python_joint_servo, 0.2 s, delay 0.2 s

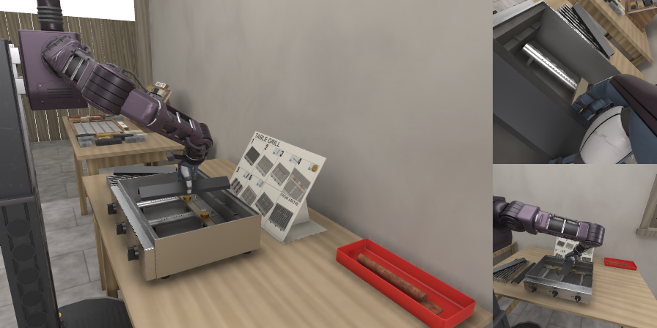R joints 36 81 -68 98 120 -52 -90, 339 -319 149, 0 0 -100, 9 100 0, 53, tips 12 7 105, 17 72 105, 3 73 106, -11 73 102, -23 68 92. Torso joints 809. Base. Camera 2 -1234 537, 49 82 -31, 86 -51 3
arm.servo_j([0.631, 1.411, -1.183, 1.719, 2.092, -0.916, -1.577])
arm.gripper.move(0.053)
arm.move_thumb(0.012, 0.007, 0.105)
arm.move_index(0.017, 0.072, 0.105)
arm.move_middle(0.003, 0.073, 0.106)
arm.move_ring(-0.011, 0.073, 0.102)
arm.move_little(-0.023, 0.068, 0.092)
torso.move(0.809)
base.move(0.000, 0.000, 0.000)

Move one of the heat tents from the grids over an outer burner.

arm.servo_j([0.673, 1.358, -1.208, 1.298, 2.239, -1.186, -1.976])
arm.gripper.move(0.038)
arm.move_thumb(0.012, 0.032, 0.101)
arm.move_index(0.017, 0.060, 0.104)
arm.move_middle(0.004, 0.064, 0.104)
arm.move_ring(-0.010, 0.069, 0.102)
